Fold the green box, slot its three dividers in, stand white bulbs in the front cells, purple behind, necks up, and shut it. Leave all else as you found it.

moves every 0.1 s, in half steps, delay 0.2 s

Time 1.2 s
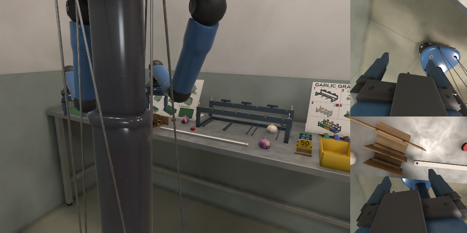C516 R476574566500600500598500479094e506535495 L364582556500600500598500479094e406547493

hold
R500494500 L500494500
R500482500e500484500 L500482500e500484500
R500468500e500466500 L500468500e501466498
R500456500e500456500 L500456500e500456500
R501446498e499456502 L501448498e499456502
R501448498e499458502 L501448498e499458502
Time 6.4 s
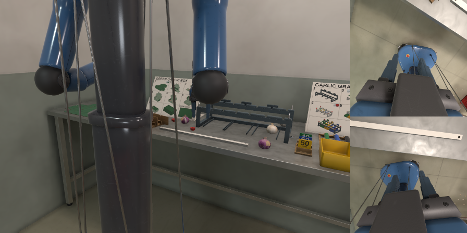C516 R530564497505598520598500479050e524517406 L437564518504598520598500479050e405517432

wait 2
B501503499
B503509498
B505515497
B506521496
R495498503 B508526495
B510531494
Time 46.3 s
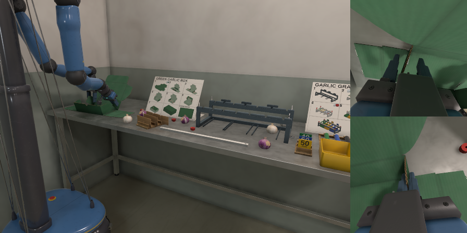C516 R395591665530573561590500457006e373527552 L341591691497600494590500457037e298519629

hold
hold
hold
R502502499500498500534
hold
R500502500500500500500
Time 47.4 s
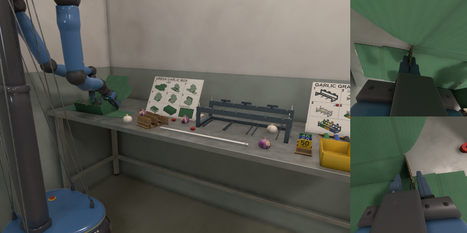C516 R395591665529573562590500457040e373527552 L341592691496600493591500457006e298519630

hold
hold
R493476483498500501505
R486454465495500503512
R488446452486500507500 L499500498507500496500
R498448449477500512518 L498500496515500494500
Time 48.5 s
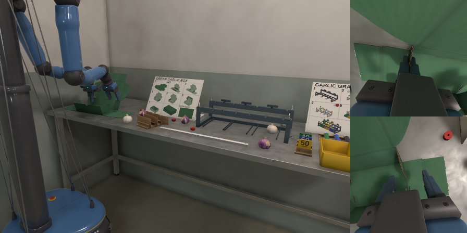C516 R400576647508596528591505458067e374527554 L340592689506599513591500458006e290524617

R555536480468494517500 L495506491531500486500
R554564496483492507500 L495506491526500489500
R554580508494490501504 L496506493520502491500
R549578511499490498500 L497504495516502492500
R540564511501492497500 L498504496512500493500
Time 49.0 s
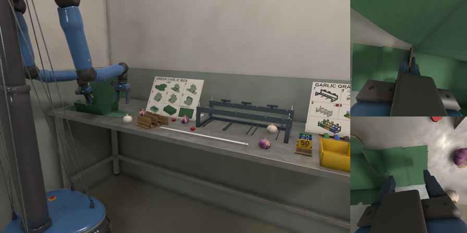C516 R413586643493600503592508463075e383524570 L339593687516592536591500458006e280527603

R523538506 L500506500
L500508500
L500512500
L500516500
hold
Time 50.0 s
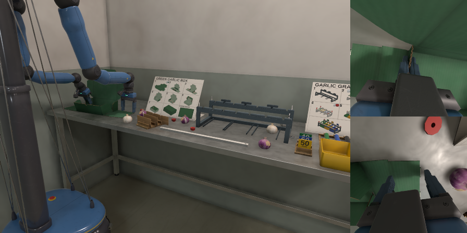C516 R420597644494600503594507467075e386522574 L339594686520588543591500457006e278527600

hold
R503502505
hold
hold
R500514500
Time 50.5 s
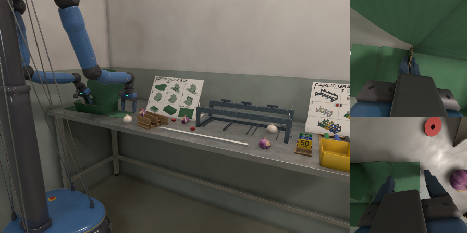C516 R420597644494600503594507467075e387522574 L339594686520588543591500457006e278527600

R500524500
R500522500
R499514503
R492508506
R484508508
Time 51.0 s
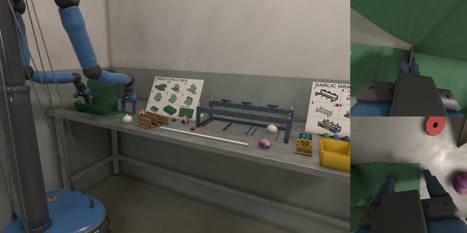C516 R420601644494600503594506467075e387522575 L339594686521588543590500457006e278527600

R481506510
R482506509502498504500
R487504509505498502500
R487502509513498500500
R489500508521500498500
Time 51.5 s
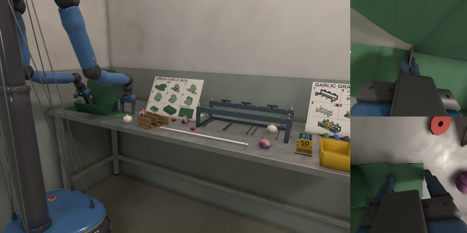C516 R418601645497600504594504467077e386522574 L339594686520588544591500458006e278527600

R489498508525504496500
R489496510526510498500
R491494514523516501500
R494494514514522506500
R497494515506526508500
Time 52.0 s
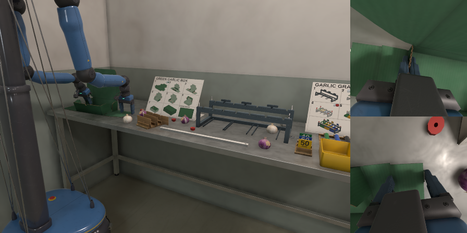C516 R418600646503597523591506460077e380525564 L338594686520588544591500459006e278527600

R496492514504518507500
R492486511503508505500
R489480510503504505500
R485476510
R483476511502498504500
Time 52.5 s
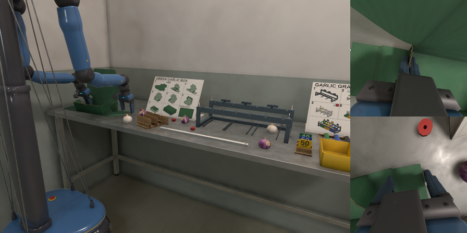C516 R418597647504597525585510448077e380525563 L338594686520588544591500459006e278527600

R479478511502494504500
R477480512502492504500
R476484510503488501500
R473490510502486499500
R472496510500488500480
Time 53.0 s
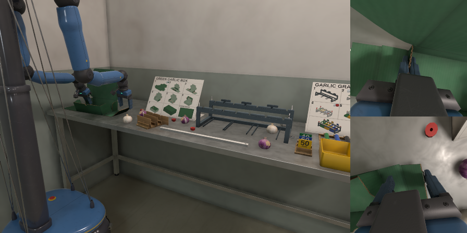C516 R413590649503597526588510454076e379526562 L338594686520588544591500458006e278527600

R478498509499492498500
R486498507497494495460
R494498506496498493500
R501498502496502493464
R504500500496502493500
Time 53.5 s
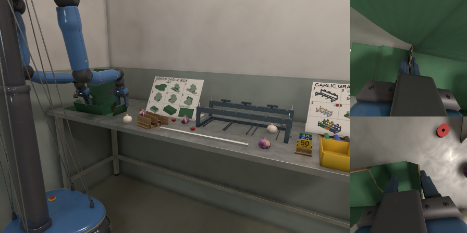C516 R410588650507597524591504458034e378526562 L338594686520588544591500458006e278527600

R509500500497500495500
R507500501498500496500
hold
hold
R501502502500500500480
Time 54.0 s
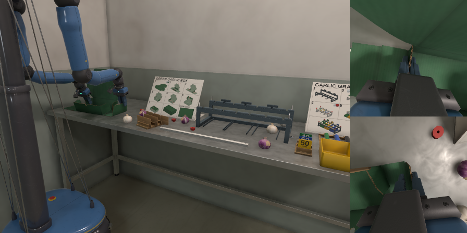C516 R411588650511597522591500458020e378526562 L338594686520588544591500458006e278527600

hold
hold
hold
hold
hold
hold
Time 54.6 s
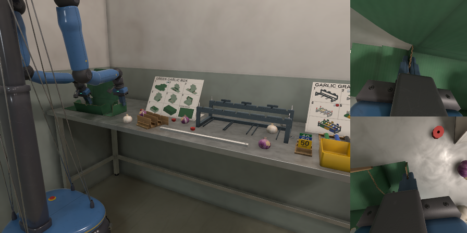C516 R411588650510597523590500457002e378526562 L339594686520588544591500458006e278527600

R503500501
R501496502498500496500
R499490503496500493500
R497482504495500491500
R492472506494500489500
R487464509493498486500
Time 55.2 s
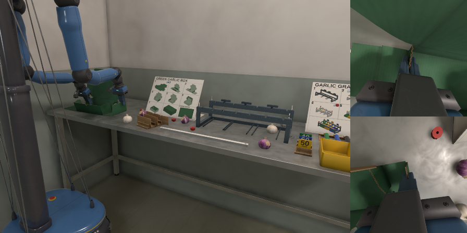C516 R410586650514597521590496457002e377526562 L339594686521588544591500458006e278527600

R480460513492498484500
R472458515491498482500
R463462520491500482500
R458466522491500482500
R454472524492498484500
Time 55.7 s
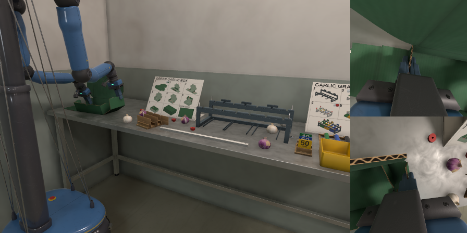C516 R402574653531594513588477458002e375525566 L339594686521588544591500458006e278527600

R452480525492498484500
R456488523493498486500
R459492522493498488500
R470496516495498491500
R481500512497498495500
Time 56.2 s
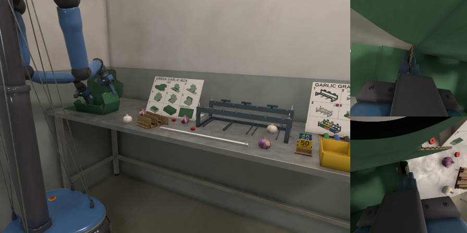C516 R390569659545589506583461460002e371523576 L339594686521588544591500458006e278527600

R490502507
hold
hold
hold
R500500500499500503538
hold
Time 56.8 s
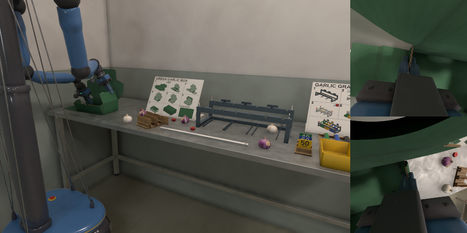C516 R389570660546588506582459461002e370522578 L339594686521588544591500457006e278527600

hold
R499502503
hold
hold
hold
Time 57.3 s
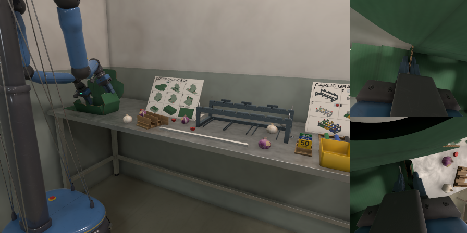C516 R389570660546589505583460461038e370522578 L339594686521588544590500457006e278527600

hold
R511496499503500505500
R528490490508502516500
R542486480513508525500
R550484474516514530500
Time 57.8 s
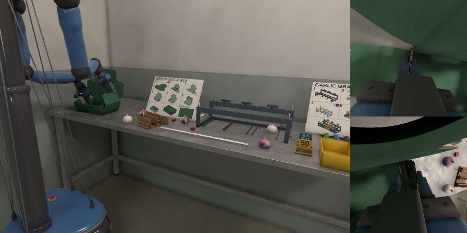C516 R391568659541591508585466459040e372523575 L339594686521588544590500457006e278527600

R548484466515528533509
R540486456512544532500
R535490450511556530518
R529494448510562528500
R522496448509564525515
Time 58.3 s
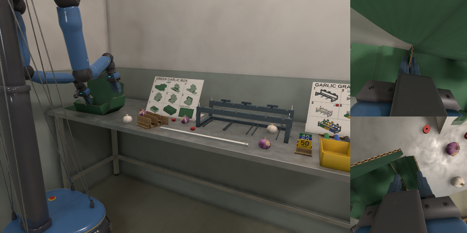C516 R403564648516598513572497430051e377525565 L339594686521588544590500457006e278527600

R513500448506564520500
R505504445504566516509
R499506446504568512500
R494508446503568510509
R492508446502568508500
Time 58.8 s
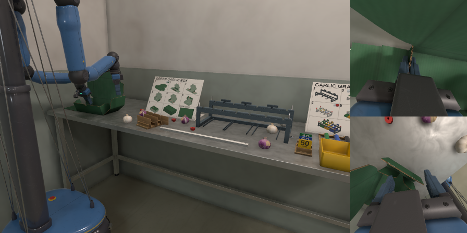C516 R406564632506599513516512402075e374527553 L339594686521588544590500457006e278527600

R493512449504564507507
R495520455506558506500
R495536469509542504500
R495558487511522499500
R491564500512508498500
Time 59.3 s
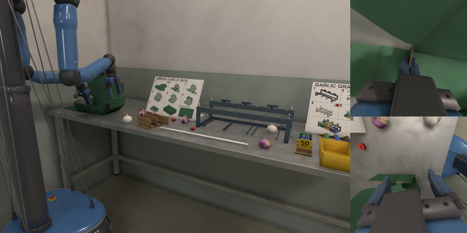C516 R404569619507599515461517409091e368526538 L339594686521588544590500457006e278527600

R482554509512502498500
R471534518514500501500
R460514523516500505500
R452502525517500507500
R450496526520500508500
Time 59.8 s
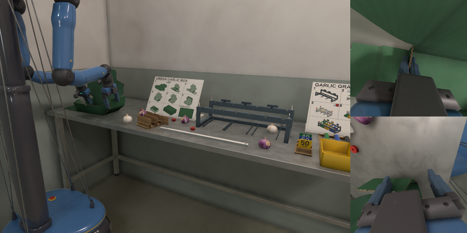C516 R397581622508596528457528414091e366524530 L339594686521588544590500457006e278527600

R451494528520502508500
R453494527519502506500
R454496529516500501500
R455502526511500494500
R458508524505502488500
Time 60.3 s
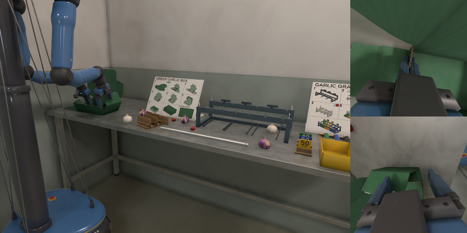C516 R384579628504590544455541421091e369523524 L339594686521588544590500457006e278527600

R463512524501502484500
R470514525500500479479
R484512526504500478500
R496506522505500484500
hold
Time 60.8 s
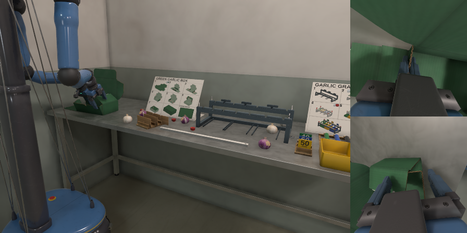C516 R375582635520586547462551423091e377524529 L339594686521588544590500457006e278527600

R500502504
hold
hold
R501502502
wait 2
R503502510501500497479
R503506519501500497477
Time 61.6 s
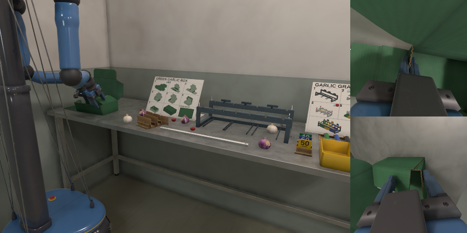C516 R375582636522585548463553424070e377524530 L339594686521588544590500457006e278527600

R500518518496500500500
R500530509485500506500
R499526503473500512482
R497516495460500519500
R497508490446500526508
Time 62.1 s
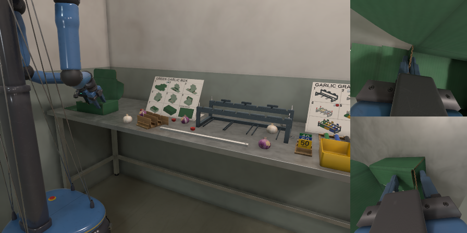C516 R375586639519589540462545419048e375526537 L339594686521588544590500457006e278527600

R497496490436496529512
R502488495435484527500
R507486496441470522500
R514490497463452511500
R521496498484436504500
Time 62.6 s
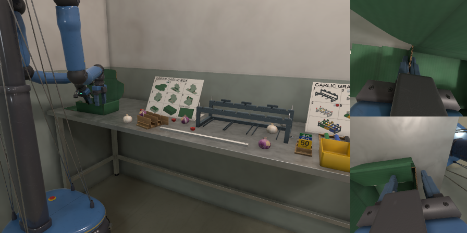C516 R375584636497599490469489406060e374526563 L339594686521588544590500457006e278527600

R524500499494428501500
R523502501497426499503
R522504504500426500500
R523504508501426502500
R520504512502426504500
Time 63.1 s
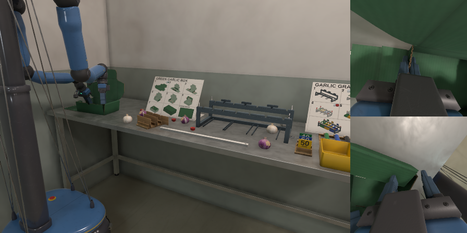C516 R381583636506598483532482407060e374525567 L339594686521588544590500457006e278527600

R517506516505426504500
R515506519508428507500
R512508519510432511491
R502514517516452521500
R490518515518476529477
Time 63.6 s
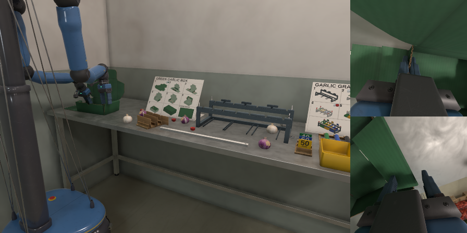C516 R385584640508600495585491447063e374526564 L339594686521588544590500457006e278527600

R482514514508490516500
R481510512500498500468
R489506508496500493500
R503506501495500491473
R508504498497500495500
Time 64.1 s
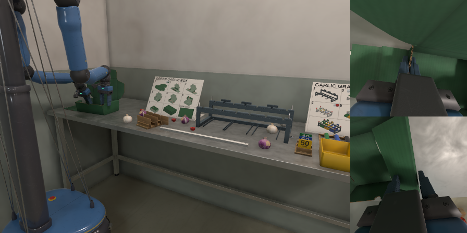C516 R381586643498600501591503458035e375526563 L339594686521588544590500457006e278527600

R511504499499502498490
R514504497499502498490
R514504497498502496490
R513504495
hold
